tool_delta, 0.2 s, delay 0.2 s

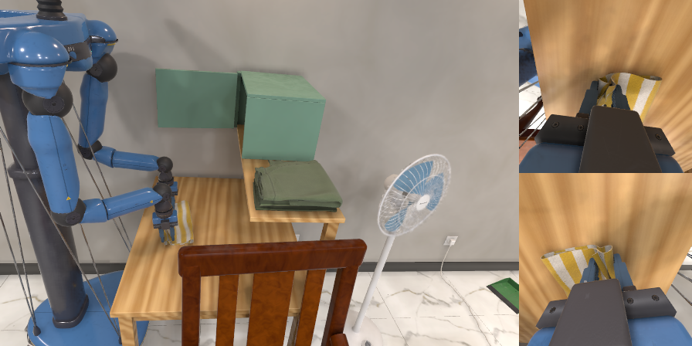R -290 918 1065, 7 100 2, -96 7 -26, 31. L -339 918 1290, 7 100 1, 99 -7 16, 29. Base. Camera 932, 5 47 88, 99 -10 0

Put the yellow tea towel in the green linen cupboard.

R500493502502500500487 L500507501497500500489 B500500500
